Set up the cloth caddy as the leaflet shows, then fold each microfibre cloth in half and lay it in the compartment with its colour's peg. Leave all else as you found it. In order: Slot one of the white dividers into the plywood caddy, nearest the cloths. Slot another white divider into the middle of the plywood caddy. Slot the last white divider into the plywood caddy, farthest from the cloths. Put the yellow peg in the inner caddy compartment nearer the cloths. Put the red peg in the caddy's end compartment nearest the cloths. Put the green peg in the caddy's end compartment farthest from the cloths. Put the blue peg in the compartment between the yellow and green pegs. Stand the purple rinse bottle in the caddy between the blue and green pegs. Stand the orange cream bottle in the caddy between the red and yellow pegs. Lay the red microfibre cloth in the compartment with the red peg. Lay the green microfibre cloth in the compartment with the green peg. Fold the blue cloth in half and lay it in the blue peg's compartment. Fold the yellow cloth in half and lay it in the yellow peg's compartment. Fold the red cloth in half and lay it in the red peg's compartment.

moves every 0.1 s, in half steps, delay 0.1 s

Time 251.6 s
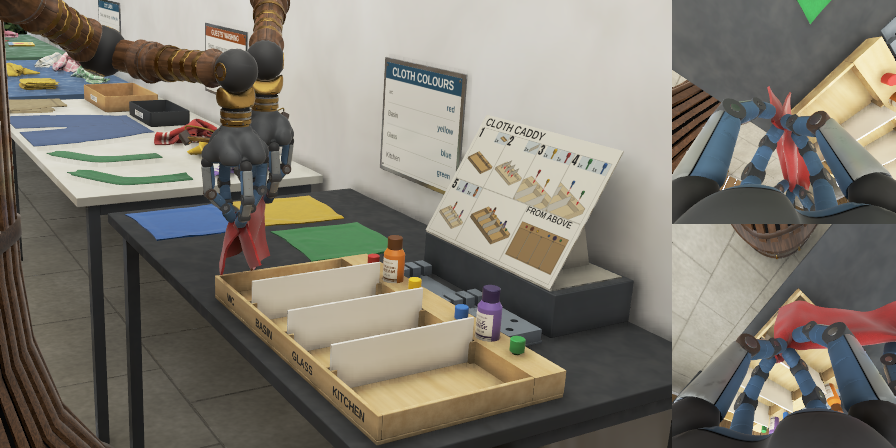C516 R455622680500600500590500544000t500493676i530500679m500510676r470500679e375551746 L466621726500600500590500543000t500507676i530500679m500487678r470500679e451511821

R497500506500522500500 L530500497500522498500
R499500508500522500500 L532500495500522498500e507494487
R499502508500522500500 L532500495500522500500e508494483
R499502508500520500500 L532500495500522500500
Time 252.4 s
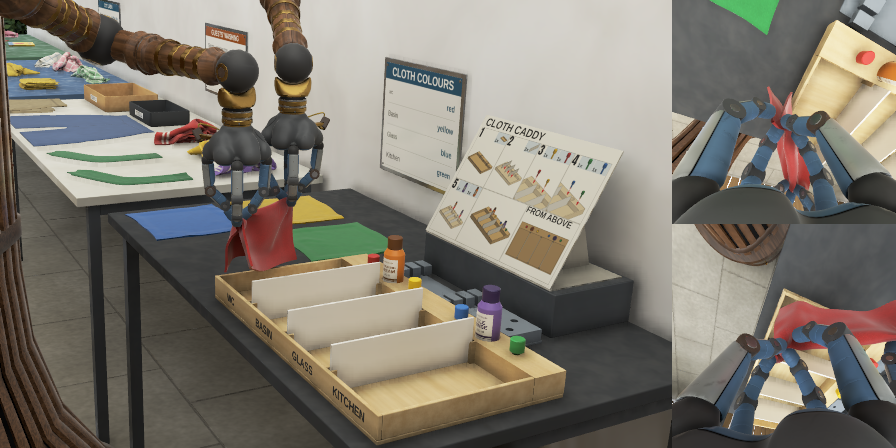C516 R456622685500600500600500509000t500493676i530500679m499510676r470500679e373546749 L481622725500600500600500509000t500507676i530500679m500487678r470500679e453510816

R501500512502522500500e507480507 L529500491500520500500
R501500514502520500500e505484506 L529500491500520498500
R501500514500520500500e502486504 L527500489500522498500
R501500514500522500500 L527500489500522500500e510500477
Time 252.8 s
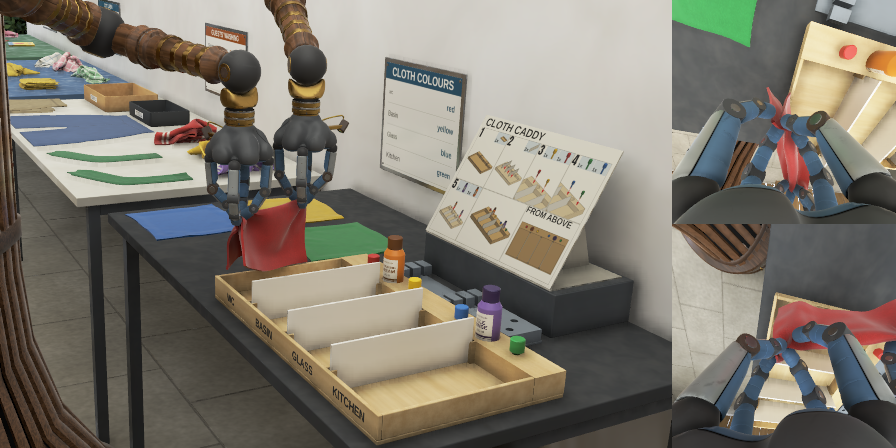C516 R457623688500600500600500493000t500493676i530500679m499510676r470500679e373542750 L488623723500600500600500493000t500507676i530500679m500487678r470500679e455510813

R501500514500522500500 L527500489502520500500e513486471
R501502514500522500500e496508500 L525500490500520498500e512488475
R504500516500520500500e496508498 L523498488500522498500
R504498518500520500500e500496500 L525498490500520498500
